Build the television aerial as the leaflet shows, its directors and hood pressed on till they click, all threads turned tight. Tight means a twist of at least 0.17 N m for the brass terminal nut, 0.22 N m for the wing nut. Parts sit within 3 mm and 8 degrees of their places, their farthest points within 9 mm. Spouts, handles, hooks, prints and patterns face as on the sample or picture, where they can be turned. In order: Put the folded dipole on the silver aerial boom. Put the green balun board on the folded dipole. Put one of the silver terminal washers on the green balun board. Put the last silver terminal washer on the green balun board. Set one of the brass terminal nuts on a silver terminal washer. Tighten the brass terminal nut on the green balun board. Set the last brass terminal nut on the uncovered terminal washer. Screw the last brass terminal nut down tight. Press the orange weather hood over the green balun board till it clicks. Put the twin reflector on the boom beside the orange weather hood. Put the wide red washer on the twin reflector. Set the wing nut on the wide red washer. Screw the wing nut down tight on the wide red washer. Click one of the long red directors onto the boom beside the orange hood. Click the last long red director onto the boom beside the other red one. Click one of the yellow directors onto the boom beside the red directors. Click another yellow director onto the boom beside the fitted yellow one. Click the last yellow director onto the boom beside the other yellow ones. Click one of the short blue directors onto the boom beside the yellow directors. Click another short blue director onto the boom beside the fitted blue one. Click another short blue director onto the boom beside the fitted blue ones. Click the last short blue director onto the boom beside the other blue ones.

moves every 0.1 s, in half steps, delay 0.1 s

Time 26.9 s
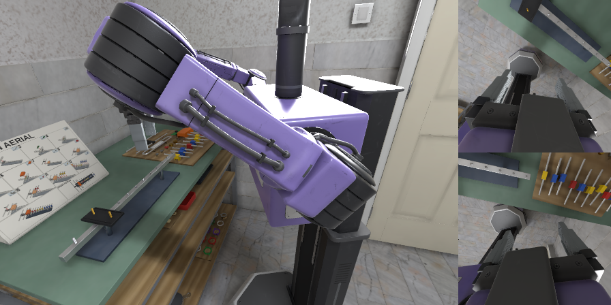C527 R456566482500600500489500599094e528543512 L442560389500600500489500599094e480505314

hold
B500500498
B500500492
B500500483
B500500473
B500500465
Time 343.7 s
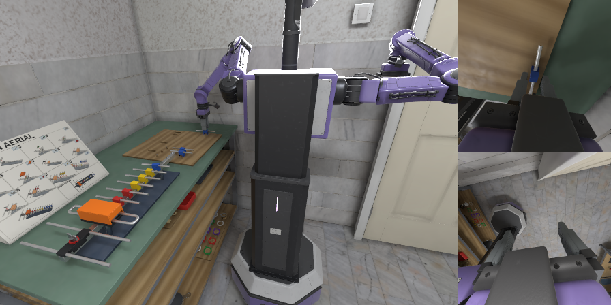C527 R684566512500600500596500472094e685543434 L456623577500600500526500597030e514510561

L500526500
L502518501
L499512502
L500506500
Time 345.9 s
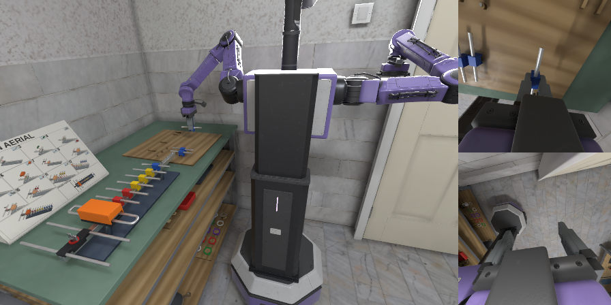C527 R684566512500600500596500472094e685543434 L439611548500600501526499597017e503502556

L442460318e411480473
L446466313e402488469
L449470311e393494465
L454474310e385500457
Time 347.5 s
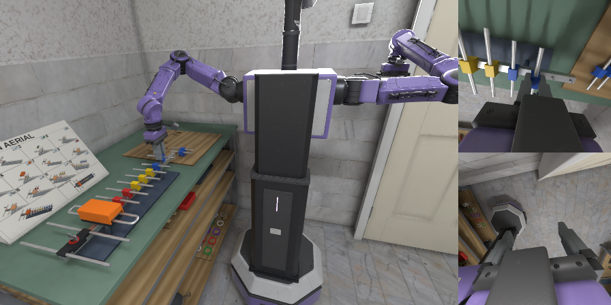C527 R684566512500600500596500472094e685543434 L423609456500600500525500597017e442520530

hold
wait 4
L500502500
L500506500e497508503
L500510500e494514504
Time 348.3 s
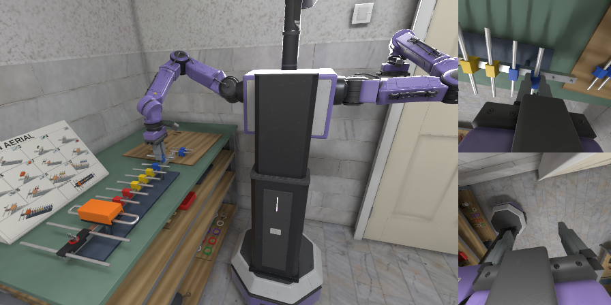C527 R684566512500600500596500472094e685543435 L423609456500600500525500597017e441520530

L500512500e493520506
L500514500e494518504
L500514500
L500514500
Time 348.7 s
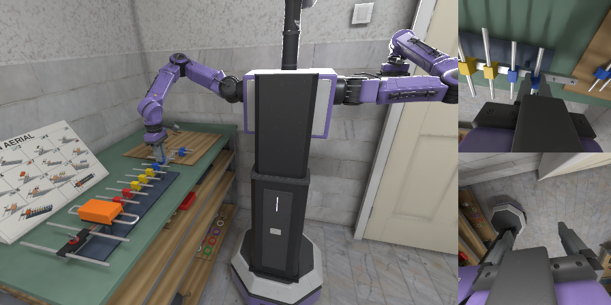C527 R684566512500600500596500472094e685543434 L423611456500600500525500597017e441523531

L500514500
L500514500
L500516500
L500516500
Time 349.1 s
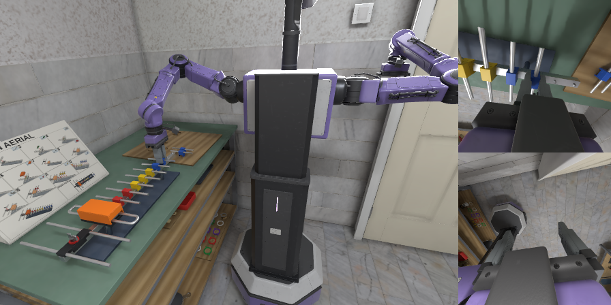C527 R684566512500600500596500472094e685543434 L423613455500600500525500597017e440524531

L500520500e494514499
L500524500e493520501
L500528500e491524500
L500532500e491524500
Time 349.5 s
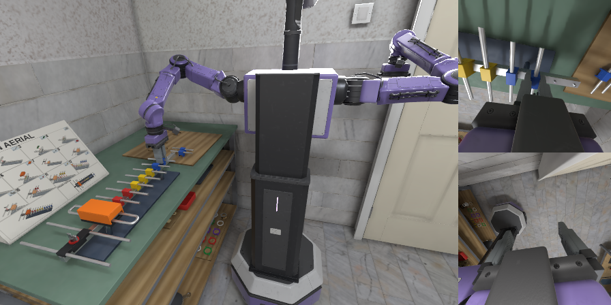C527 R685566512500600500596500472094e685543434 L423613456499600500526500597017e440525531

L496502498500500500500e500500500
L498502499
hold
L498502499500500500500
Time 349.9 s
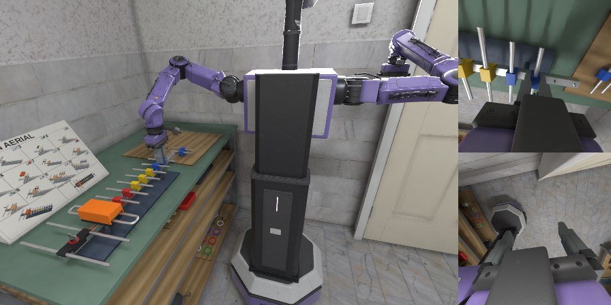C527 R684566512500600500596500472094e685543434 L423613456500600500526500597017e439526531

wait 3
L500500500
L500498500
L500496500
hold
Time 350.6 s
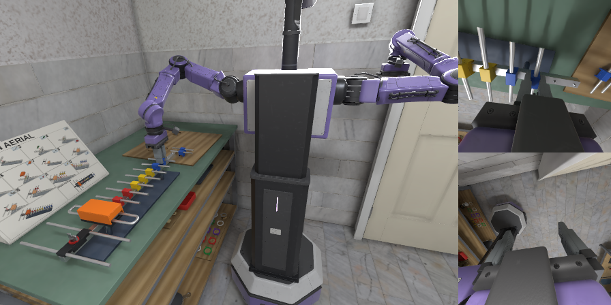C527 R684566512500600500596500472094e685543434 L423613456500600500526500597017e440525531

hold
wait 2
L500498500500500500513
hold
hold
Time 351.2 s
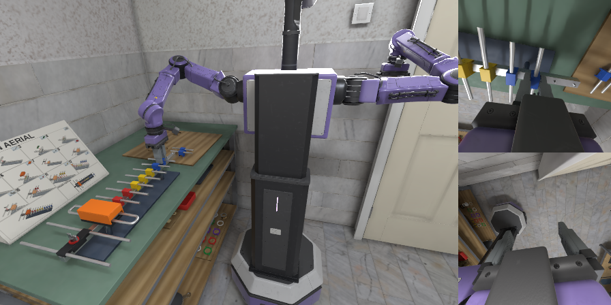C527 R684566512500600500596500472094e685543434 L422613456500600500526500597030e440525531

hold
L500502500
hold
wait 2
L500480500
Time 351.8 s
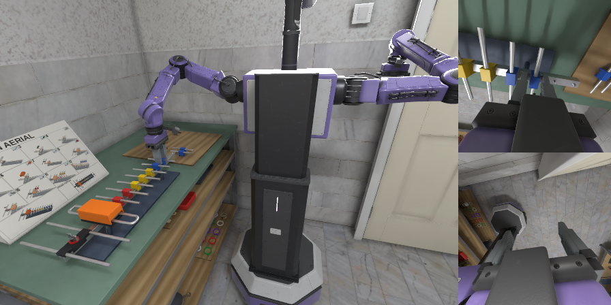C527 R684566512500600500596500472094e685543434 L423613456500600500526500597030e440525531

L501462503
L504446521
L509448548500500500494
L516466591500502500500
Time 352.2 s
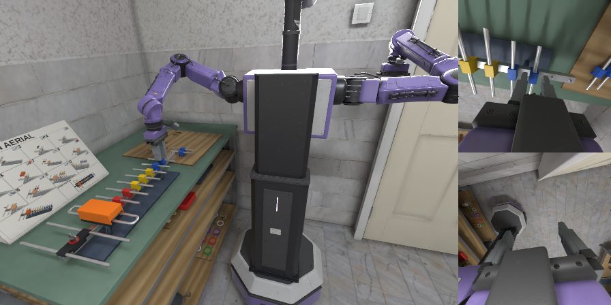C527 R684566512500600500596500472094e685543434 L423607457500600500526500597028e441523532

L522490631500504500500
L528514657501506498500e612450592
L531532670501508498500
L532548672501510498500
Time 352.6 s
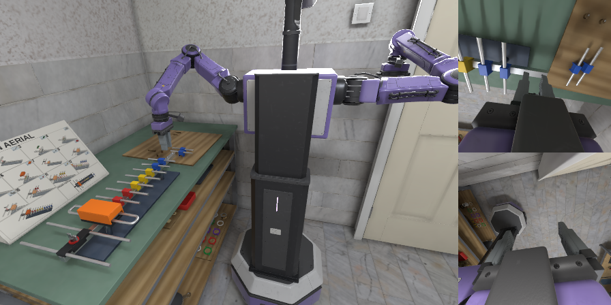C527 R684566512500600500596500472094e685543434 L426605476499600500527500596024e454514544

L532558668501510498500
L530562654501508498500e592486548
L525562634501506498500
L519554603
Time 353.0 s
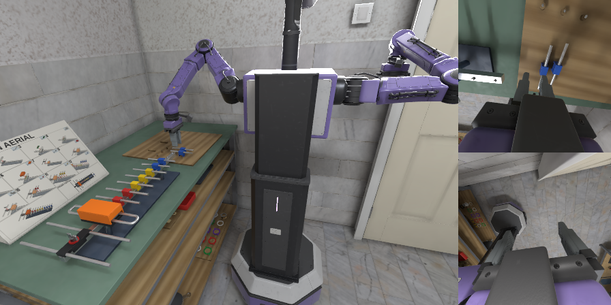C527 R684566512500600500596500472094e685543434 L430614501500600500532500595024e471510554

L513544574500504500500
L507528543
hold
hold
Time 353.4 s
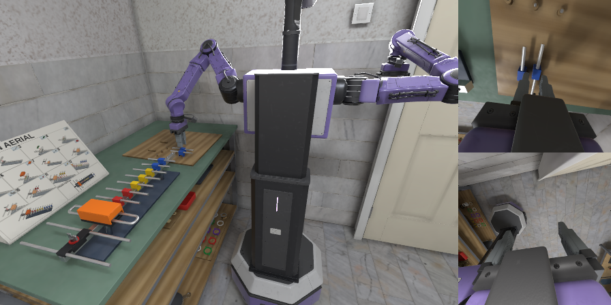C527 R684566512500600500596500472094e685543434 L432621513500600499534501594024e477510558

hold
hold
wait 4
L500510500
L497520501502498501500
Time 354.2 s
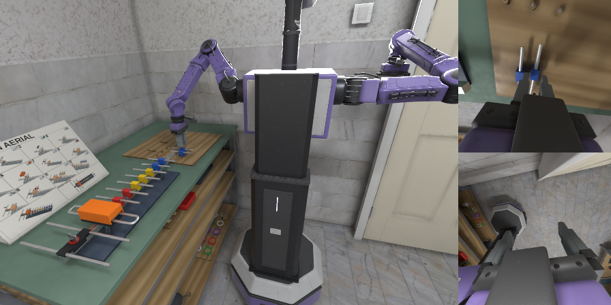C527 R684566512500600500596500472094e685543434 L432621513500600500534500594024e477510558

L497528501
L497532501
L500530500
L500526500
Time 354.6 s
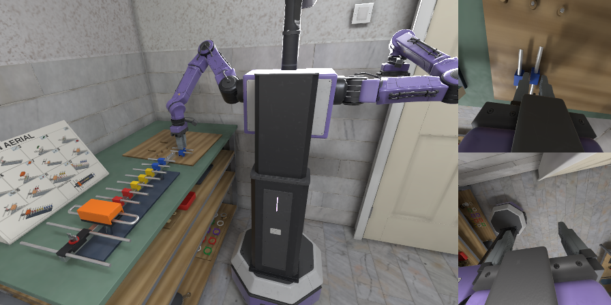C527 R684566512500600500596500472094e685543434 L432625513500600500533500594024e474511557

L501518498
L500512500
hold
hold
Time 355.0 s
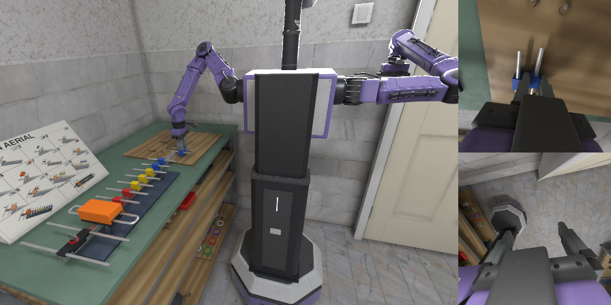C527 R684566512500600500596500472094e685543434 L432628513500600500533500594024e472513557

hold
L500500500500500500476
hold
hold
hold
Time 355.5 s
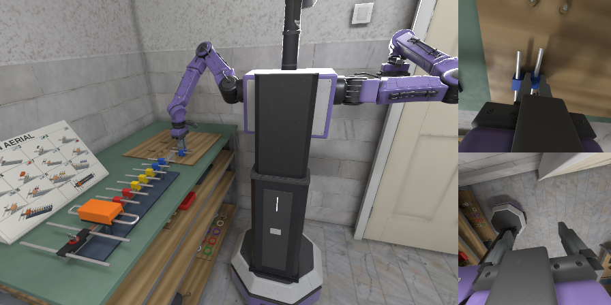C527 R684566512500600500596500472094e685543434 L432628513500600500533500594017e471513556

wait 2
L501478498
L499452493e532486506
L496414474e544474504
L493388448500498500500e540472498
L488382409500496500500e507476485
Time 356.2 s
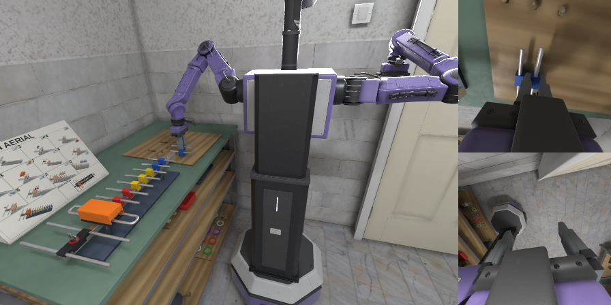C527 R684566512500600500596500472094e685543434 L432623512500600500533500594017e475511557

L484396374499494497500e464488473
L478426343499492497500e414506457
L476458329499492497500e380522440
L477490332498492499500e366534427
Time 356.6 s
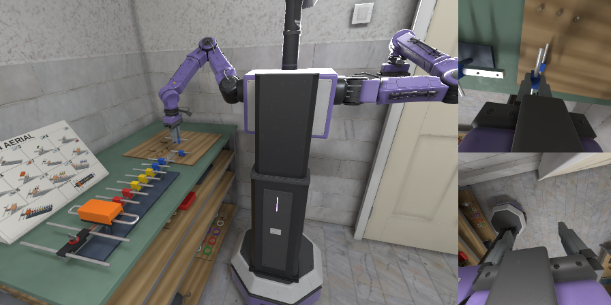C527 R684566512500600500596500472094e685543434 L429606497500600501531499595017e473508554

L481514347498492499500e372544423
L486526380
L490532414
L494524449
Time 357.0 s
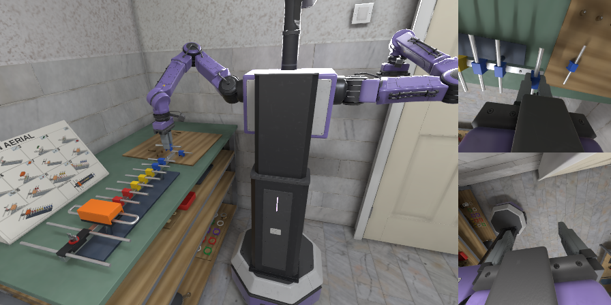C527 R684566512500600500596500472094e685543434 L426606473501600501527499596017e453513542

L498514475497500501500
hold
hold
hold
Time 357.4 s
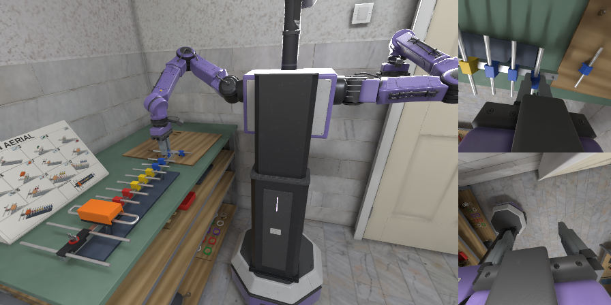C527 R684566512500600500596500472094e685543434 L425609467500600500526500596017e448517538

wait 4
L500502500
L498506499500498500500
L498510499
L498514499
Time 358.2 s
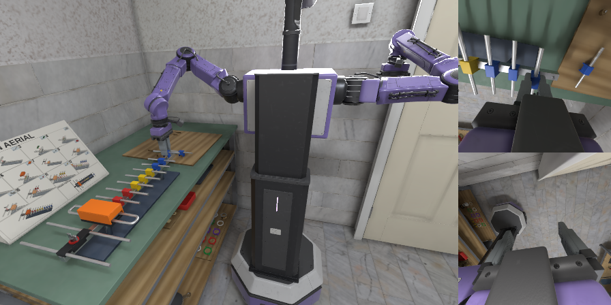C527 R684566512500600500596500472094e685543434 L426609466500600500526500597017e448517538

L500514500
L500514500
L500514500
L500514500
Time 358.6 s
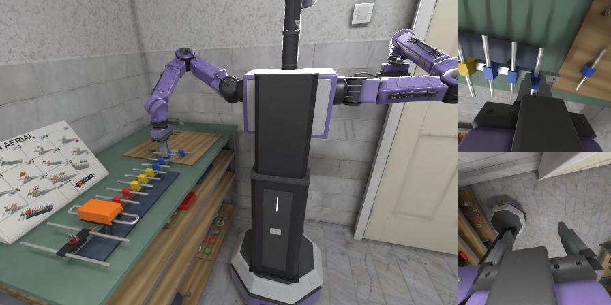C527 R684566512500600500596500472094e685543434 L425611466500600500525500597017e447517538

L500516500
L500520500
L500516500
L500520500
